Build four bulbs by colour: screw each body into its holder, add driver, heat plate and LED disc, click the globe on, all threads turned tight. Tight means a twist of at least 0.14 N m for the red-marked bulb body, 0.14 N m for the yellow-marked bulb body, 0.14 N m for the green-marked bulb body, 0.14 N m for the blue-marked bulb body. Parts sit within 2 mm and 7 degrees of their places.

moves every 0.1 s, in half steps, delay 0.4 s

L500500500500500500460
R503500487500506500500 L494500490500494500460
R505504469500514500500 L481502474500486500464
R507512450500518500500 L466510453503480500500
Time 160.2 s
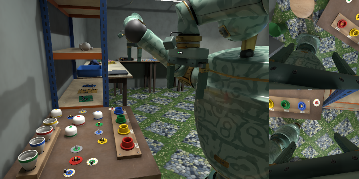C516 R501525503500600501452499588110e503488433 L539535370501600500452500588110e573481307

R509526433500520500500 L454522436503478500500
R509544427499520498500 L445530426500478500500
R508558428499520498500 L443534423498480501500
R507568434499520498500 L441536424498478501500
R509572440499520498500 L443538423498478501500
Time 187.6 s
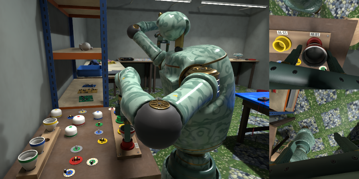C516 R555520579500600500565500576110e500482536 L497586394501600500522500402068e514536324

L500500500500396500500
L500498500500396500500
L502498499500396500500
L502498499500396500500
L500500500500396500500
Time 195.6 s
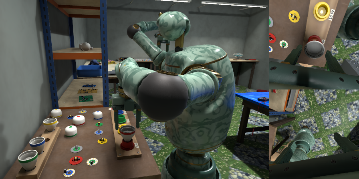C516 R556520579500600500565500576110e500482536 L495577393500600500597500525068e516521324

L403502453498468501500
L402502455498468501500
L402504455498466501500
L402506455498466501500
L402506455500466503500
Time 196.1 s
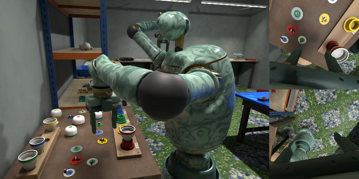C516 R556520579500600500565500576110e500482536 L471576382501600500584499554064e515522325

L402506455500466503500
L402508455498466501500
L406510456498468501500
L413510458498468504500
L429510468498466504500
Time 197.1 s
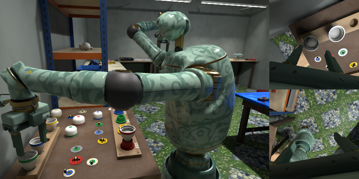C516 R555520579500600500565500576110e500482536 L423581360502600500532499595064e494526346

hold
hold
L500510500
L502522499
L502530499
L502530499
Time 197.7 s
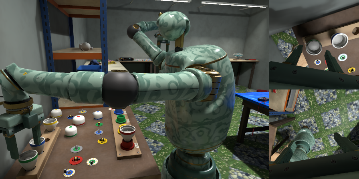C516 R555520579500600500565500576110e500482536 L422581360501600500532500595064e493526347

L501530502
L501528502
L500522500
L502516499
hold
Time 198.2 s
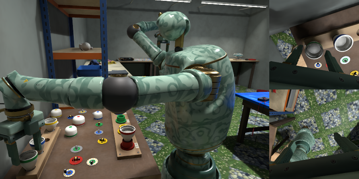C516 R555520579500600500565500576110e500482536 L423588360501600500532500595064e493530347

hold
hold
L500500500500500500480
hold
hold
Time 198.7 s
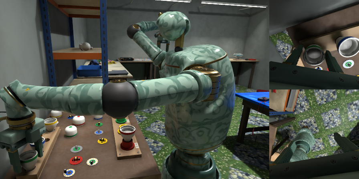C516 R555520579500600500565500576110e500482536 L423592360501600500532500595064e493532347

hold
L501490502
L501470502
L502452499
L502442499500498500500
L510446512500496500500
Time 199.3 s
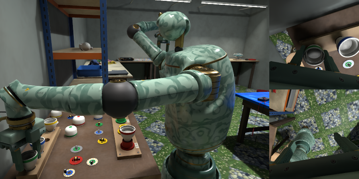C516 R555520579500600500565500576110e500482536 L423592360501600500532500595050e493532347

L526460533500494500500
L541474555
L555480574502496499500
L565484587502496499500e514472486
L566486591502496499500
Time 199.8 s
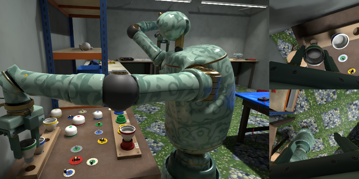C516 R555520579500600500565500576110e500482536 L424580362500600499530500595050e495525345

L566490591500496497500
L566492591500496497500
L566492591502496499500
L567492592502494499500
L567494592
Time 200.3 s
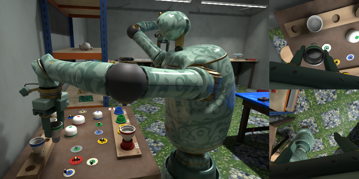C516 R556520579500600500565500576110e500482536 L441575386500600499526501597050e498518342

L566494591502496499500
L567496592502496499500
L569496594502496499500
L567498592502496499500
L564500592502496499500
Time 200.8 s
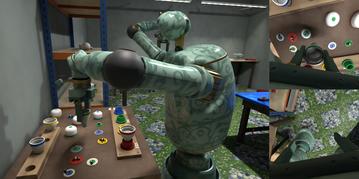C516 R555520579500600500565500576110e500482536 L457573407500600499522501598050e495512348

L565504589502496499500
L563506588501496502500
L554508577501496502500
L542510556502496499500
L527510535502496499500
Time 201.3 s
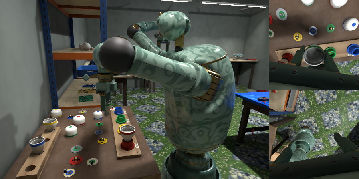C516 R555520579500600500565500576110e500482536 L475573432501600499518501598050e490505365

L510504515
L503500503
hold
hold
hold
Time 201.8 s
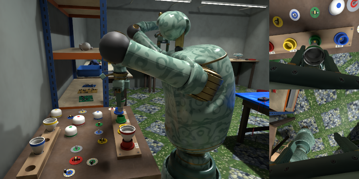C516 R555520579500600500565500576110e500482536 L486575448501600499514500599050e488503378

hold
hold
L500500500
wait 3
L502508499
L502520499
L503524500
L503524500
L502522499
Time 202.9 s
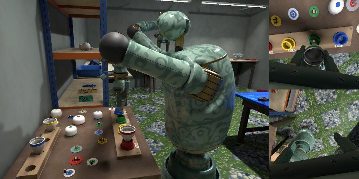C516 R556520579500600500565500576110e500482536 L486576448500600500514500599050e487504378

L500522500
L500518500
L500512500500508500500
L502506499500544500500
L500502500500584500500
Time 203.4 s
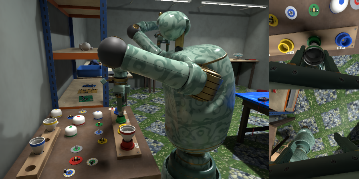C516 R555520579500600500565500576110e500482536 L486583448501600500514500599050e486508378

L500502500500602500500e489550491
L500502500500608500500
L500502500500608500500
L500502500501608502500
L500502500501608502500e495550494
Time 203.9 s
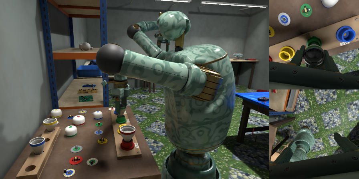C516 R555520579500600500565500576110e500482536 L486585448501600500562500579050e484515377

L502502499500608500500
L502502499500608500500
L502502499500608500500e500550500
L502502499500608500500
L502502499500608500500
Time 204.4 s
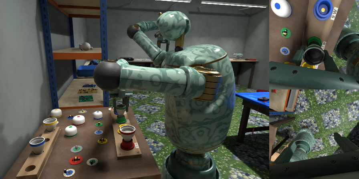C516 R556520579500600500565500576110e500482536 L486585448501600500600499500050e482527376

L502502499500608500500e502548506
L502502499500610500500
L502502499502608499500
L502502499500606500500e506546508
L502502499500606500500
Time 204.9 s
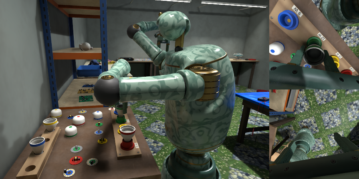C516 R555520579500600500565500576110e500482536 L486585448500600499553499415050e483539376

L502502499500608500500
L502502499500608500500e504518502
L502502499502608499500e503508500
L502502499502608499500e502506499
L502502499502606499500e500502497
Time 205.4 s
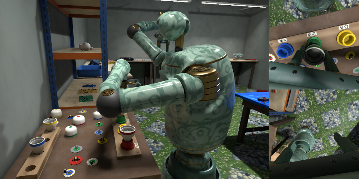C516 R555520579500600500565500576110e500482536 L486585448500600499448500415050e484550379

L502502499500606500500e500502500
L502502499500600500500e500502500
L502502499500564500500
hold
hold
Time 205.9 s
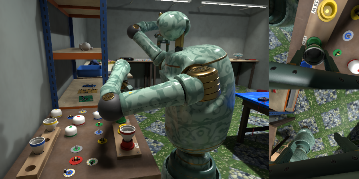C516 R555520579500600500565500576110e500482536 L486585448500600500401500489050e484550379

hold
L502500499499500498510
hold
L502500499500500500500
hold
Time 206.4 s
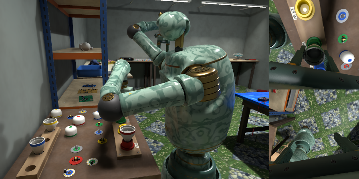C516 R556520579500600500565500576110e500482536 L486585448500600500404500526050e484551379

L500500500500476500500
L500500500500432500500
L500498500500402500500
L502498499500394500500
L502498499500394500500
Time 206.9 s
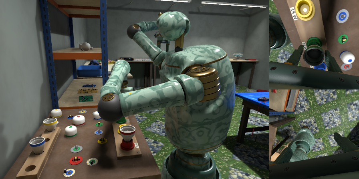C516 R555520579500600500565500576110e500482536 L486586448501600500402501520060e484550379

L501498502500392500500e498462494
L500498500500392500500
L500500500500392500500
L500500500500392500500
L500498500500392500500
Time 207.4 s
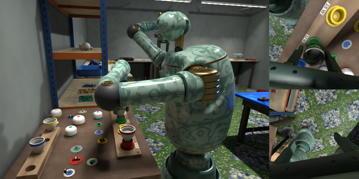C516 R555520579500600500565500576110e500482536 L486585448501600500436500423060e483538376

L502498499500394500500
L503498500500394500500e502464499
L502498499500394500500
L502500499500394500500
L501498502500394500500
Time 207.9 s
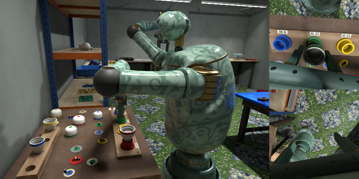C516 R555520579500600500565500576110e500482536 L486586448501600500523500403060e483526376

L501498502500392500500
L500498500500392500500
L502500499500394500500
L502500499500392500500
L500498500502392499500
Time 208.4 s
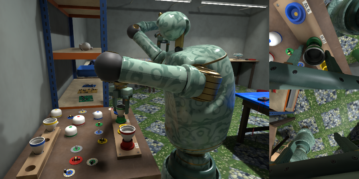C516 R556520579500600500565500576110e500482536 L486585448500600500595500468060e484514377

L500498500502394499500
L502498499500394500500
L502498499500392500500
L501498502500394500500
L500500500500392500500
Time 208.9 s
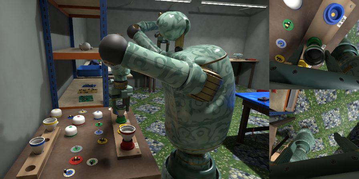C516 R555520579500600500565500576110e500482536 L486586448501600500577499564060e487502381

L500500500500392500500
L500498500500418500500
L500498500500462500500
hold
L502498499501500502500
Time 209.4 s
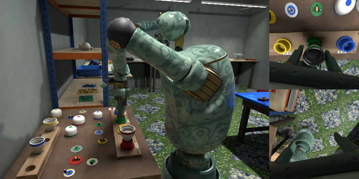C516 R555520579500600500565500576110e500482536 L486586448501600499486501599060e493490388

L502498499501500502484
hold
hold
hold
L502500499499524498500
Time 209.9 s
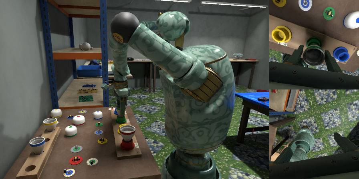C516 R555520579500600500565500576110e500482536 L486585448500600500469500595058e495488389

L502500499499566498500
L502500499500594500500
L502500499500602500500
L502500499498604501500
L502500499498604501500
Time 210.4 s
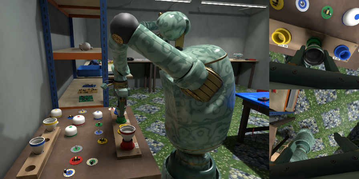C516 R555520579500600500565500576110e500482536 L486585448501600500501500600050e493491387

L502500499498602501500
L502500499498604501500
L502500499498604501500
L502500499498602501500
L502500499501604502500
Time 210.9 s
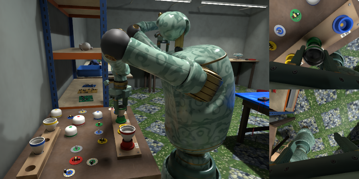C516 R555520579500600500565500576110e500482536 L486586448501600500584499555050e487503380

L500500500501604502500
L502500499501602502500
L500500500501604502500
L500500500501604502500
L500500500501602502500
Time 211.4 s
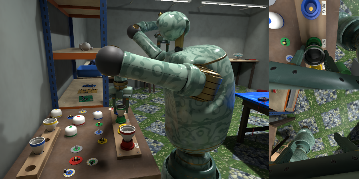C516 R555520579500600500565500576110e500482536 L486586448501600500592499462050e484515377

L500500500501602502500
L500500500501604502500
L500500500501604502500
L500500500502602499500e500550497
L500500500502604499500
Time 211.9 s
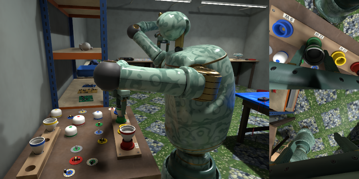C516 R555520579500600500565500576110e500482536 L486586448501600499529499404050e482526376

L500500500503604500500
L500500500503604500500
L500500500502602499500
L500500500502602499500e505546506
L502500499502604499500
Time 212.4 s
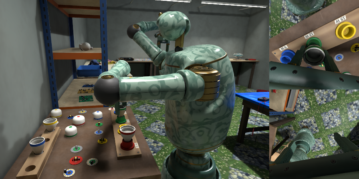C516 R556520579500600500565500576110e500482536 L486586448500600499436500423050e482537376

L503500500502604499500
L503500500499604498500e507542512
L503500500499604498500
L503500500500602497500
L503500500500580497500
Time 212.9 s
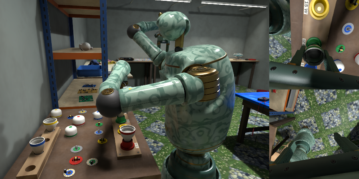C516 R555520579500600500565500576110e500482536 L486586448500600500402500519050e484548378

L502498499499538498500
L502498499499510498500
hold
hold
L502498499499500498510
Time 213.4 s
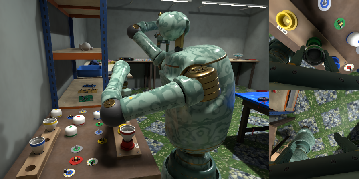C516 R555520579500600500565500576110e500482536 L486586448500600500434500575050e486556380

hold
hold
L503500500
L503500500500474500500
L502500499500430500500e496482493
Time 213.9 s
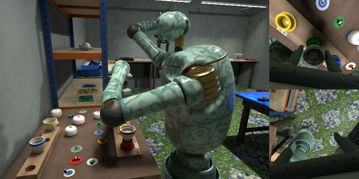C516 R555520579500600500565500576110e500482536 L486586448500600500435500576060e486556380

L500498500500402500500
L500498500500392500500
L500498500500392500500e493462488
L500498500500392500500
L500498500500390500500
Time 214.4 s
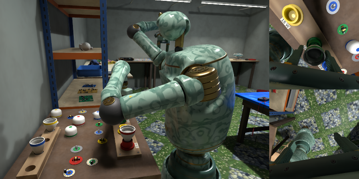C516 R555520579500600500565500576110e500482536 L486586448501600500408501540060e485552379

L502500499500392500500
L502498499501392502500e496462493
L503498500501390502500
L501498502500392500500
L500498500500392500500
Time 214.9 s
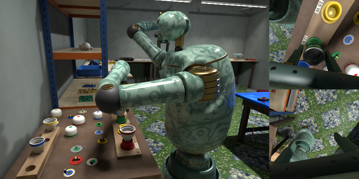C516 R555520579500600500565500576110e500482536 L486586448501600499418500442060e483540376

L500498500500392500500
L500498500502392499500
L500498500502392499500e503464500
L502498499500392500500
L503500500500392500500
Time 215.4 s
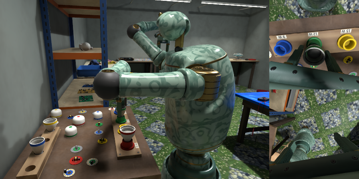C516 R555520579500600500565500576110e500482536 L486586448500600500508500400060e482528376

L501500502500392500500
L500498500500392500500
L500498500500390500500
L502498499502392499500
L502498499502392499500
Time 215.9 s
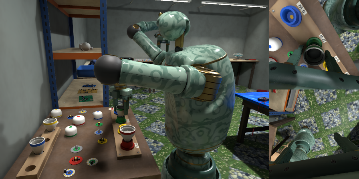C516 R555520579500600500565500576110e500482536 L486586448500600500589500455060e484517377

L502498499500392500500
L501498502500390500500
L501498502502390499500
L500498500502390499500
L500498500500416500500
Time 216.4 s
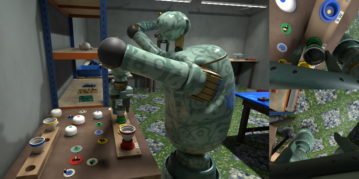C516 R555520579500600500565500576110e500482536 L486586448500600500585500553060e487504381

L502500499500460500500
hold
hold
L500498500500502500484
hold
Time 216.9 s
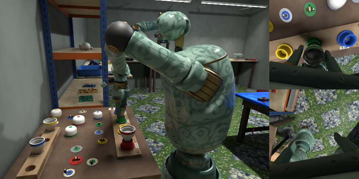C516 R556520579500600500565500576110e500482536 L486586448500600500520500598060e491495385

hold
L502500499500500500500
L502500499500524500500
L502500499500568500500
L502500499500600500500
